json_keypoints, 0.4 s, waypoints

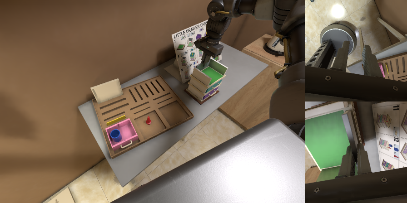R 560 -543 176, 0 0 -100, 98 20 0, 7. L 399 384 347, 0 0 -100, 87 -50 0, 26. Base. Camera 118 -32 641, 55 -26 -79, -42 -91 0
{"right": {"points": [559.5, -543.7, 296.2, 546.6, -546.2, 176.2, 572.8, -540.7, 176.2]}, "left": {"points": [398.8, 384.6, 467.3, 418.8, 372.9, 347.4, 379.1, 395.8, 347.3]}, "base": [0.0, 0.0, 0.000]}

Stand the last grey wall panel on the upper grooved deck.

{"right": {"points": [559.2, -544.9, 290.9, 549.4, -546.3, 170.9, 569.0, -542.1, 171.0]}, "left": {"points": [398.7, 384.7, 467.3, 418.7, 373.0, 347.4, 379.0, 395.8, 347.3]}}
